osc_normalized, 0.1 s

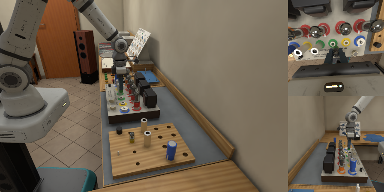R 461 197 148, 0 -1 -100, 26 -97 1, 19. Base. Camera 589 -606 532, 0 88 -48, 100 2 3

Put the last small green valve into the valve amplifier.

[-0.003, 0.017, -0.024, 0.000, 0.000, 0.000, 1.00, 0.000, 0.000, 0.000]
